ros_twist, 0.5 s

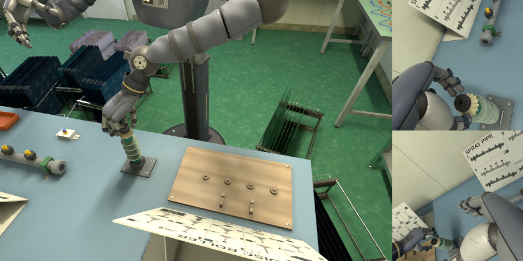R 510 -100 436, -1 90 -44, 93 -15 -33, 96, tips 15 -12 123, 21 106 124, 4 106 125, -13 107 122, -28 104 102. L 550 169 194, 0 0 -100, -86 51 0, 36, tips 15 -21 124, 23 -72 126, 6 -72 125, -10 -40 66, -21 -39 59. Base. Camera 840 617 676, -57 -38 -73, -51 86 -4

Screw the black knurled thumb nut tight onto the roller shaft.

right_twist: {linear: {x: 0.000, y: 0.000, z: 0.000}, angular: {x: 0.00, y: 0.00, z: 0.00}}
right_gripper: {position: 0.096}
right_thumb: {thumb_x: 0.000, thumb_y: 0.000, thumb_z: 0.000}
right_index: {index_x: 0.000, index_y: 0.000, index_z: 0.000}
right_middle: {middle_x: 0.000, middle_y: 0.000, middle_z: 0.000}
right_ring: {ring_x: 0.000, ring_y: 0.000, ring_z: 0.000}
right_little: {little_x: 0.000, little_y: 0.000, little_z: 0.000}
left_twist: {linear: {x: 0.001, y: 0.000, z: -0.001}, angular: {x: -0.01, y: -0.02, z: 1.75}}
left_gripper: {position: 0.036}
left_thumb: {thumb_x: 0.000, thumb_y: 0.000, thumb_z: 0.000}
left_index: {index_x: 0.000, index_y: 0.000, index_z: 0.000}
left_middle: {middle_x: 0.000, middle_y: 0.000, middle_z: 0.000}
left_ring: {ring_x: 0.000, ring_y: 0.000, ring_z: 0.000}
left_little: {little_x: 0.000, little_y: 0.000, little_z: 0.000}
cmd_vel: {linear: {x: 0.000, y: 0.000}, angular: {z: 0.000}}
